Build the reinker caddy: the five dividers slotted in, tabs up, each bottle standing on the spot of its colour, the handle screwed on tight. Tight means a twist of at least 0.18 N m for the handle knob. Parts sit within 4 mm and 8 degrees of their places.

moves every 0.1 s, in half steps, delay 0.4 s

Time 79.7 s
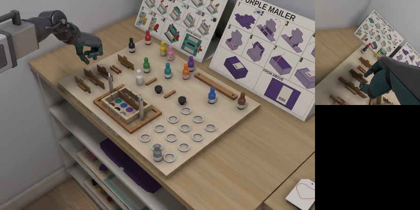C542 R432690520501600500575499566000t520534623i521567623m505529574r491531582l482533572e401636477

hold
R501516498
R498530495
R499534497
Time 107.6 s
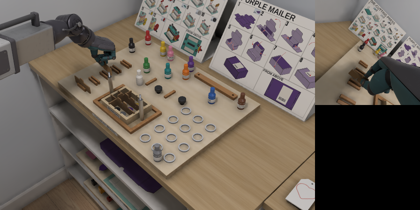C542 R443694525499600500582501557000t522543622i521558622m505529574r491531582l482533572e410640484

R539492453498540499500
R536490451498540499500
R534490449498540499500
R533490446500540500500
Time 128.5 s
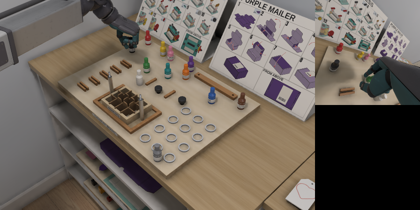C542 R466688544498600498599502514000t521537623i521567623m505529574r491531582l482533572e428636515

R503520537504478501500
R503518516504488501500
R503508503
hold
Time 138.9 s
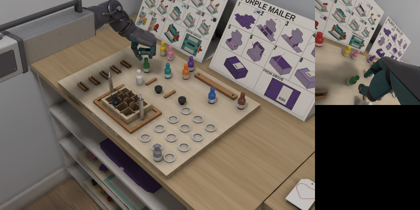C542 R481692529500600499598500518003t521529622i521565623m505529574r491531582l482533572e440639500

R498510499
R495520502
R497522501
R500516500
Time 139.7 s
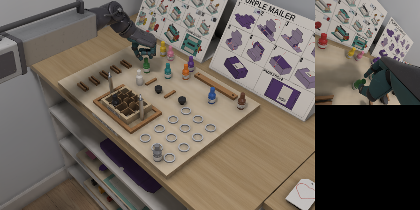C542 R481696532500600500598500518003t521529622i521565623m505529574r491531582l482533572e440643503

Rt500506501i500496500
hold
Rt500505500
Ri500496500
Rt499503499i500495499
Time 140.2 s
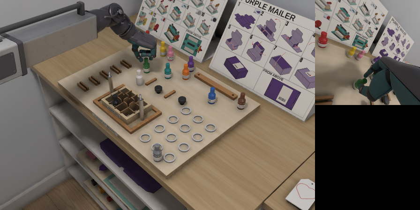C542 R481697532500600500598500519003t521529622i521565623m505529574r491531582l482533572e440644503

Rt499504499i500494499
Rt499506498i500494499
Ri500494499
Rt501507498
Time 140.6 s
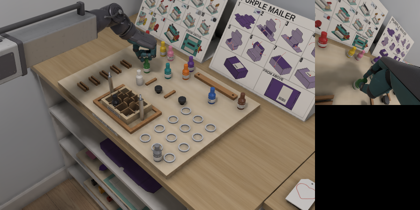C542 R481697532500600500598500519000t521534623i521561622m505529574r491531582l482533572e440644503

Rt503507497i499494498
Rt503508497
hold
hold
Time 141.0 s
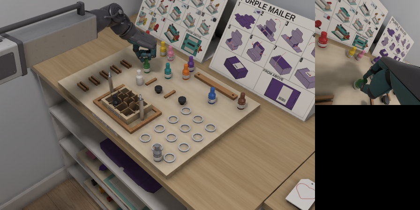C542 R481697532500600500598500519000t519534623i522559622m505529574r491531582l482533572e440644503

R505480481499490502500
R510460457499482502500
R518460425500474500500
R522474403500470500500
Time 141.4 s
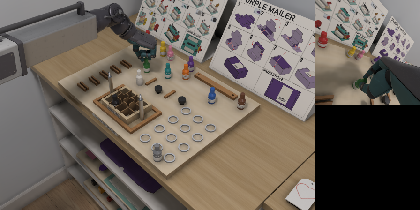C542 R481697532500600500598500519000t521535622i521560622m505529574r491531582l482533572e440644503

R518482389500468500500
R510482388499466502500
R498482386497466501500
R487482388498466499500
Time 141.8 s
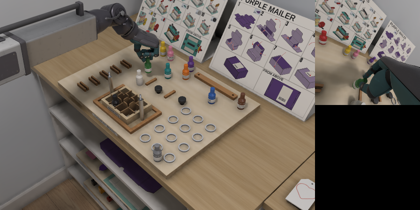C542 R483691521500600499595500533000t522535622i521560622m505529574r491531582l482533572e442638492

R477482391498466499500
R473484398500468500500
R477490421499476502500
R485496445497484501500
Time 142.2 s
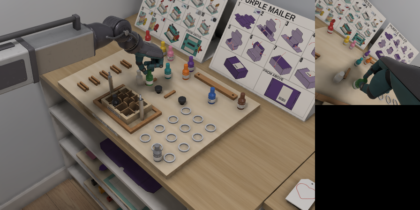C542 R484687498500600499584501554000t522535622i521560622m505529574r491531582l482533572e445635466

R493500474498492499500
hold
R503500499499500502500
hold
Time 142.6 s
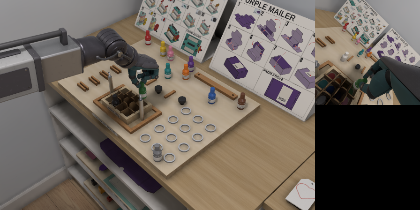C542 R479684479501600499571500570000t522535622i521560622m505529574r491531582l482533572e441632444

hold
R502500501
R501504503498500499500
R502516501
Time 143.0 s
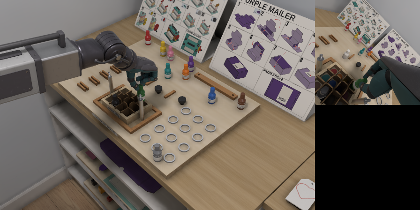C542 R478684477501600498570501572000t522535622i521560622m505529574r491531582l482533572e441632441

R503530499
R503538499
R502538501
R500536500
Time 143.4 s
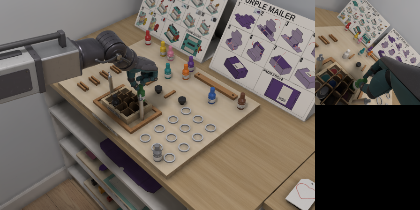C542 R478685477501600497570501572000t522535622i521560622m505529574r491531582l482533572e441632441

R501530498
R501518498
hold
hold
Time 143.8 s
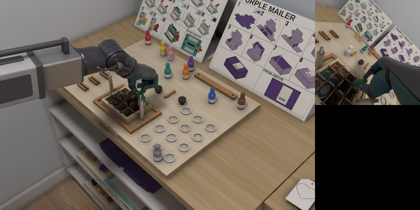C542 R479693477501600497570501572000t522535622i521560622m505529574r491531582l482533572e441638442

hold
Rt502491500i500504501
Rt503489500i499504501
Rt504489500
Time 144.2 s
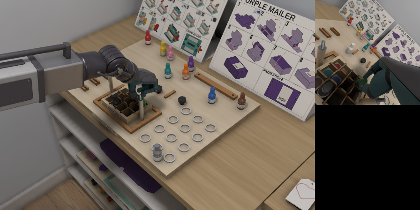C542 R478696477501600497570501572000t522535622i521560622m505529574r491531582l482533572e441641442

R503500499t500497500i500504501
Rt497503500i501504501
Rt496505500
hold
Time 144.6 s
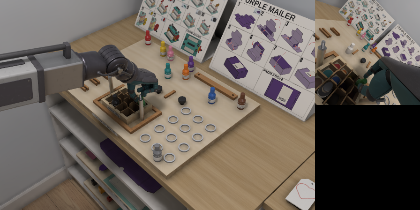C542 R478696477501600497570501572005t524527622i520563623m505529574r491531582l482533572e441641442

hold
hold
R503474499500502500500i500499500
R502444494500506500500
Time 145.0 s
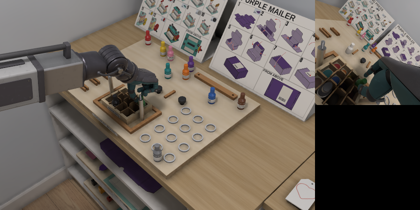C542 R478696477501600497570501572005t522528622i521567623m505529574r491531582l482533572e441641442

R505422481502510501500
R510420463502514501500
R515438437502518501500
R519464415500518500500
R522492402499518502500
